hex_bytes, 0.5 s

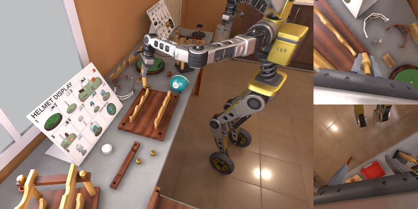R 478 534 1344, 0 100 0, -66 0 -75, 110. L -79 636 967, -24 97 -8, -32 0 95, 23. Base. Camera 785, 0 67 74, 100 0 0

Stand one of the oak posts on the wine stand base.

8008008008008008000007D97F08997F681D7FCFF4800800800
